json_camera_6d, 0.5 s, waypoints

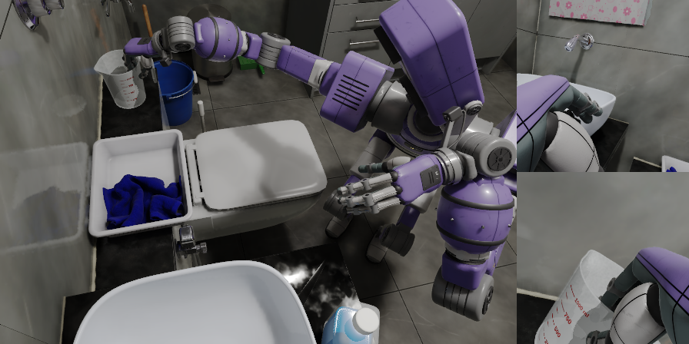R -367 -299 1057, -34 48 81, -91 -40 -14, 10, tips 15 31 124, 21 55 126, 4 58 126, -13 60 122. L 175 16 635, -80 11 58, 51 -37 78, 96, tips 15 12 123, 21 -106 124, 4 -106 125, -13 -107 122. Camera 1466, 4 -58 -81
{"right": {"position": [-0.367, -0.299, 1.057], "rotation": [-0.259, 0.780, -0.569, -0.905, -0.402, -0.139], "gripper": 0.010, "thumb": [0.015, 0.031, 0.124], "index": [0.021, 0.055, 0.126], "middle": [0.004, 0.058, 0.126], "ring": [-0.013, 0.060, 0.122]}, "left": {"position": [0.175, 0.016, 0.635], "rotation": [-0.303, -0.922, -0.239, 0.511, -0.369, 0.776], "gripper": 0.096, "thumb": [0.015, 0.012, 0.123], "index": [0.021, -0.106, 0.124], "middle": [0.004, -0.106, 0.125], "ring": [-0.013, -0.107, 0.122]}}

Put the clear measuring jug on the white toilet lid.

{"right": {"position": [-0.367, -0.299, 1.057], "rotation": [-0.259, 0.780, -0.569, -0.905, -0.402, -0.139], "gripper": 0.000, "thumb": [0.015, 0.040, 0.124], "index": [0.021, 0.055, 0.126], "middle": [0.004, 0.050, 0.125], "ring": [-0.013, 0.056, 0.122]}, "left": {"position": [0.175, 0.016, 0.635], "rotation": [-0.303, -0.922, -0.239, 0.511, -0.369, 0.776], "gripper": 0.096, "thumb": [0.015, 0.012, 0.123], "index": [0.021, -0.106, 0.124], "middle": [0.004, -0.106, 0.125], "ring": [-0.013, -0.107, 0.122]}}
